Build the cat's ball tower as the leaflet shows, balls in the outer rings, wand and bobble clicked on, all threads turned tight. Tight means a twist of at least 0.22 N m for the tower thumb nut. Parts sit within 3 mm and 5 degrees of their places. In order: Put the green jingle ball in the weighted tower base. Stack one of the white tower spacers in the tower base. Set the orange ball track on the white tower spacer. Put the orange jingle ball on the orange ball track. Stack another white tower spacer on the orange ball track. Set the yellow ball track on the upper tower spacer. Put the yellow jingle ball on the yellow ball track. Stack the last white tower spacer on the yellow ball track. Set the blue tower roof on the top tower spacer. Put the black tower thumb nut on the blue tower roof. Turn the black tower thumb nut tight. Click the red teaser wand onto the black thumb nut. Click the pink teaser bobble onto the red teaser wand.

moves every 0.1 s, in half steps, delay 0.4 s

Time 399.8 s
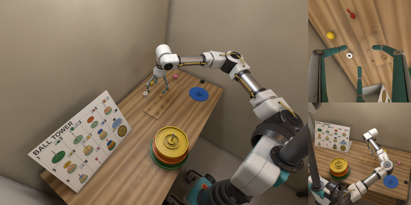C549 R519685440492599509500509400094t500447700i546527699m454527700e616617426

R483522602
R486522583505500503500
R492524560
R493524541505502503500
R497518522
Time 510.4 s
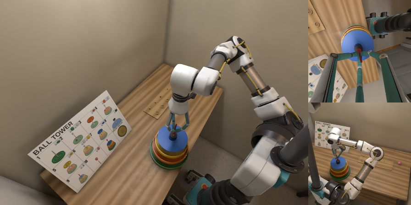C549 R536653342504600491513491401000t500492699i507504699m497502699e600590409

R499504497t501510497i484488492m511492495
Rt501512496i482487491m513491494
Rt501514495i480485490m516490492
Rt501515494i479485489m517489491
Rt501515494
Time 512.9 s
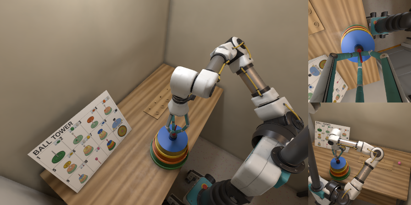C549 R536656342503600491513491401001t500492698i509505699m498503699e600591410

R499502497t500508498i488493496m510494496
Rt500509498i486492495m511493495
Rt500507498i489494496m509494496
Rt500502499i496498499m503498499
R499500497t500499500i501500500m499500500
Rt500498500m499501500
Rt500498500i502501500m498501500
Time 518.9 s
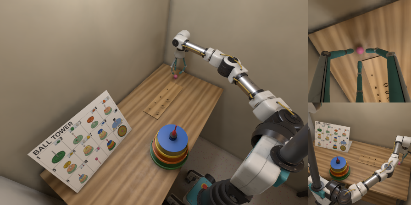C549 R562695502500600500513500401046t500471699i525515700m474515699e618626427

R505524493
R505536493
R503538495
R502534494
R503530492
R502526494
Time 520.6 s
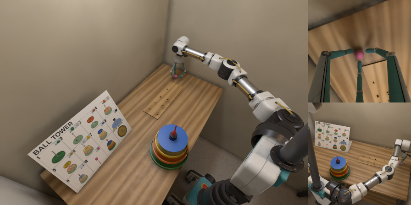C549 R562706501500600500513500401045t500471699i525515700m475515699e620631428

Rt500504500i495497500m504498500
Rt500504499i494497498m505497499
Rt500513496i483490493m516490494
Rt500521492i472483487m527484488
R502494494t500524491i470481485m531482486
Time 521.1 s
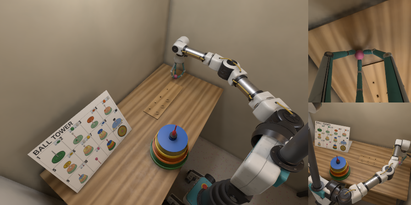C549 R562706501500600500513500401030t500478699i518510700m480511699e620631428

R501478491m531483486
R500458486
R495440465e529470508
R492432438
R489430410
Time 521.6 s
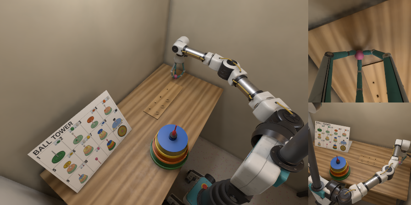C549 R562706501500600500513500401026t500481699i515510699m482510699e620631428

R485432388
R483436374
R480438367e555474504
R480440364e542476502
R480440364e532474500
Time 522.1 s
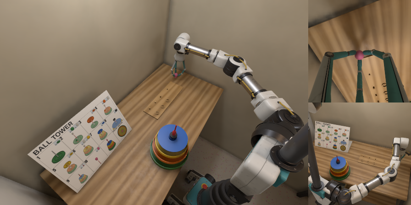C549 R561696494500600500513500401025t500481698i515510699m482511699e629626430

R480442364496500499500e523478499
R480442364e514476497
R480442364e505472496
R480442364
R480442364
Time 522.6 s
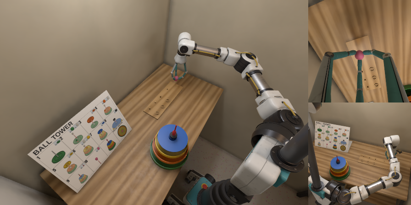C549 R557684469500600501513501401025t500481698i515510699m482511699e641620431

R480444364
R480442367
R480442364
R479440366e471460489
R479442366498500499500t500522492i471480485
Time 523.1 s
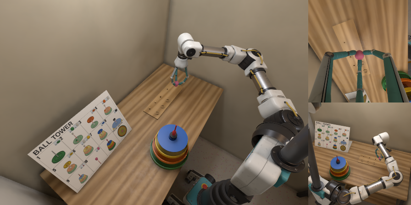C549 R553673443500600500513500401025t500481698i515510699m482511699e643615430

R479442366
R480442364
R480442364
R480442364e449450475
R479442366497500501500e447448471
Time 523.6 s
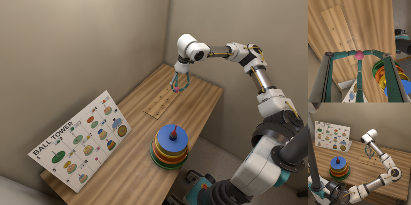C549 R549662417500600499513499401025t500481698i515510699m482511699e638608428

R479442366e445446467
R479442366e441446462
R480442364498500499500
R481444365
R479446369
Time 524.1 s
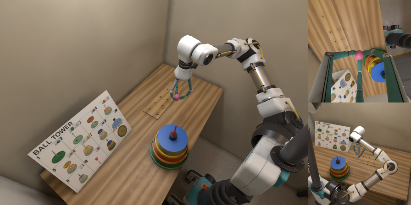C549 R545651390500600499513499401025t500481698i515509699m483510699e627598424

R481448377
R484454387e450454449
R486464400497500501500e459462454
R489474414e467468460
R491488433
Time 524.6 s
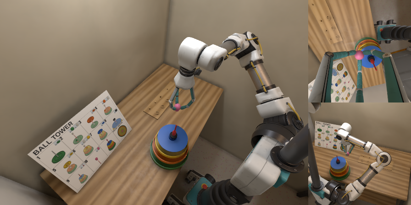C549 R540640364501600499513498401025t500481698i515509699m483510699e614586414

R493498451
R494502469
R497502483
hold
hold
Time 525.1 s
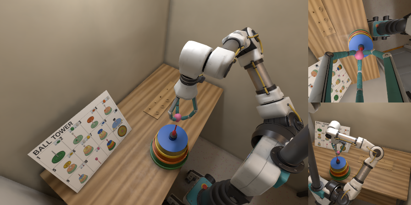C549 R538634345501600498513498401025t500481698i515509699m483510699e605578405

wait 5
R498500499
hold
hold
hold
hold
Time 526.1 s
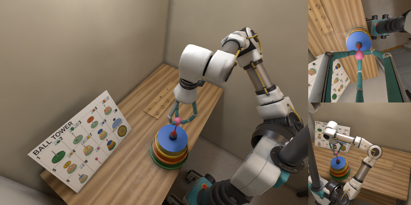C549 R537634342500600497513497401025t500481698i515509699m483510699e604578403

R501500498
R502504501
R502508501
R501510498
R499510497
R501510496
R501510496
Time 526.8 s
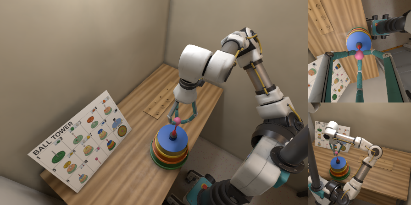C549 R537635342500600497513497401025t500481698i515509699m483510699e604578404

R501508496
R499508497
R499510497
R499512497
R499514497
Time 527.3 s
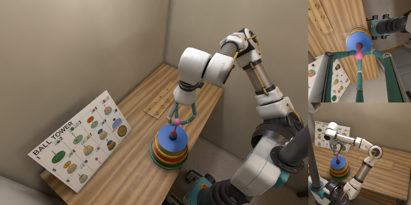C549 R537637342500600497513497401025t500481698i515509699m483510699e604579404

Ri471480486m530481486
hold
hold
R498506499
R499510497t500533487i459473476m542475477
